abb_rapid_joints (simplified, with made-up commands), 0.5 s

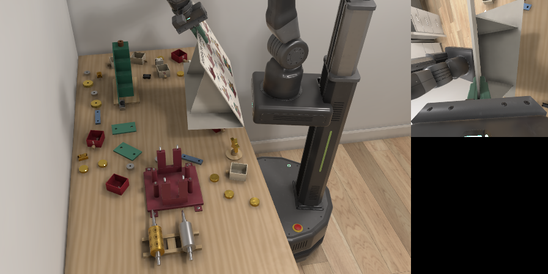R joints -23 19 86 8 104 -74, 368 95 344, -50 -6 -86, 86 11 -50, 3. Torso joints 487. Base. Camera 317 1425 1097, 2 -74 -67, -100 -4 2
MoveAbsJ [-23.4,19.5,85.8,8.4,103.7,-73.7], v10, fine, tool0;
g_MoveTo 2.9;
Set_torso [487.4];
Set_base [0.0,0.0,0.0];

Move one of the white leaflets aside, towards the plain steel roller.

MoveAbsJ [-23.5,19.6,85.6,8.4,104.0,-73.7], v300, fine, tool0;
g_MoveTo 0.0;
Set_base [-20.9,110.8,4.7];
